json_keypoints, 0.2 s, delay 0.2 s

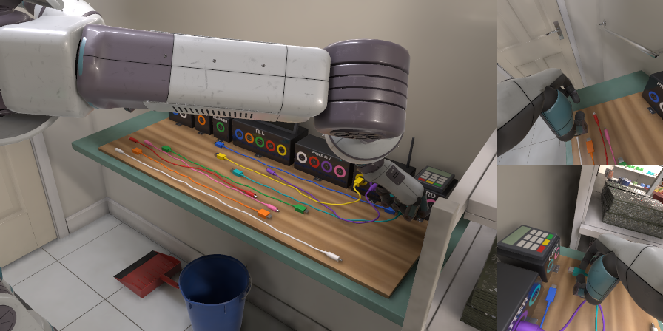R 709 -555 60, 32 0 -95, -9 -100 -3, 2, tips 25 42 133, 28 73 135, 9 56 77. L 558 330 149, 28 4 -96, 9 -100 -2, 11, tips 24 -36 133, 26 -81 135, 8 -54 93. Base. Camera -223 -839 730, 66 55 -51, 64 -77 0
{"right": {"points": [670.7, -555.7, 173.9, 709.9, -544.3, 60.5, 707.9, -566.7, 59.8], "thumb": [25.2, 41.9, 132.8], "index": [27.6, 73.1, 134.7], "middle": [8.8, 56.5, 76.9]}, "left": {"points": [524.9, 325.5, 264.4, 559.7, 314.9, 149.0, 556.9, 346.0, 149.5], "thumb": [24.1, -35.9, 133.3], "index": [26.4, -80.6, 135.2], "middle": [8.4, -54.5, 92.7]}, "base": [0.0, 0.0, 0.000]}

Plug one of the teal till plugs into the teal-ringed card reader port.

{"right": {"points": [687.9, -554.4, 171.5, 724.7, -547.0, 57.1, 723.3, -567.0, 57.1], "thumb": [26.3, 50.0, 129.7], "index": [28.9, 65.2, 130.6], "middle": [8.8, 56.5, 77.2]}, "left": {"points": [524.9, 325.6, 264.3, 559.7, 315.0, 148.9, 556.9, 345.9, 149.4], "thumb": [24.3, -36.4, 132.5], "index": [26.4, -80.7, 135.3], "middle": [8.4, -54.5, 92.8]}}
